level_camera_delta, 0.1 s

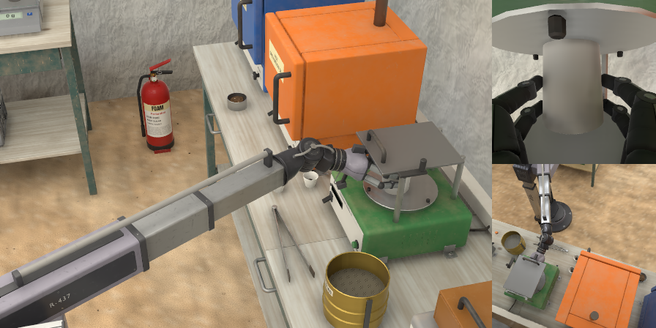R 378 1090 1411, 95 28 11, -11 0 99, 66, tips 18 -44 147, 18 38 147, -18 42 147, -18 -44 147. Camera 1288, -1 60 80, 100 1 0

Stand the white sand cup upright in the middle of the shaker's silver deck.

R501501500500500501499t500499500i500501500m500501500r500499500
